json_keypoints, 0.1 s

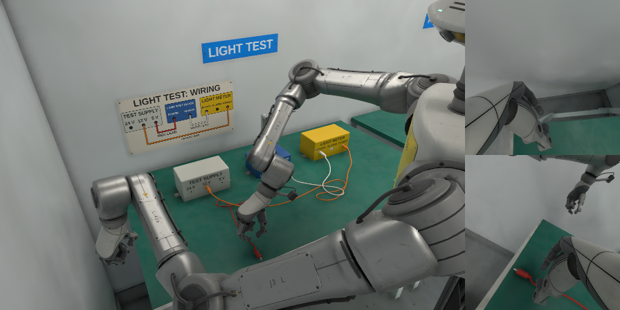R 475 2 43, -11 9 -99, 63 77 0, 8, tips 17 34 122, 18 68 124, 7 47 80, -11 43 71. L 745 256 109, -1 -54 -84, -19 -83 53, 9, tips 17 -33 122, 18 -69 124, 7 -47 80, -11 -43 71. Base. Camera 173 632 777, 43 -74 -52, -88 -48 -4
{"right": {"points": [488.1, -8.7, 161.9, 466.1, -8.9, 43.1, 483.6, 12.5, 43.1], "thumb": [16.9, 33.6, 122.4], "index": [18.5, 68.2, 124.0], "middle": [7.1, 46.6, 79.5], "ring": [-11.0, 43.4, 71.0]}, "left": {"points": [746.7, 320.9, 210.0, 742.5, 244.6, 116.4, 748.0, 268.1, 101.3], "thumb": [16.8, -33.1, 122.1], "index": [18.2, -68.9, 124.1], "middle": [6.8, -46.7, 80.1], "ring": [-11.0, -43.1, 71.3]}, "base": [0.0, 0.0, 0.000]}

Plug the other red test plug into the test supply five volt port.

{"right": {"points": [484.6, -5.1, 158.6, 462.6, -5.2, 39.8, 480.1, 16.1, 39.7], "thumb": [17.3, 33.8, 122.2], "index": [18.5, 68.1, 124.0], "middle": [7.1, 46.7, 79.7], "ring": [-10.4, 43.7, 70.9]}, "left": {"points": [746.9, 320.7, 210.0, 742.6, 244.2, 116.5, 748.2, 268.1, 101.2], "thumb": [16.7, -32.9, 122.7], "index": [18.1, -68.5, 124.0], "middle": [6.8, -46.8, 80.3], "ring": [-11.0, -43.4, 71.0]}, "base": [0.2, -0.1, -0.001]}
